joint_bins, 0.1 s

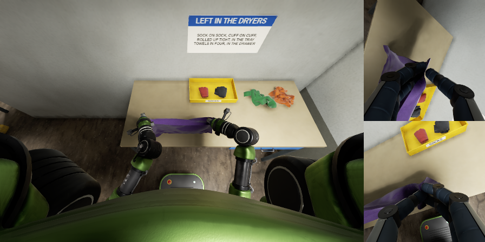R joints 8 -26 143 48 -76 91, 420 -172 1171, 60 3 -80, -22 -95 -21, 0, tips 0 -5 146, 12 5 147, -12 5 147. L joints -31 -30 138 -66 -58 -118, 420 196 1172, 61 22 -76, 71 27 65, 0, tips 0 10 147, 12 -4 147, -12 -7 148. Torso joints 828. Base. Head 0 63. Camera 93 0 1814, 45 0 -89, 0 -100 0

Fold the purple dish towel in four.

130 120 128 131 132 120 0 128 128 128 128 128 128 128 128 128 119 122 126 121 122 140 0 128 128 128 128 128 128 128 128 128 128 128 128 128 128 128
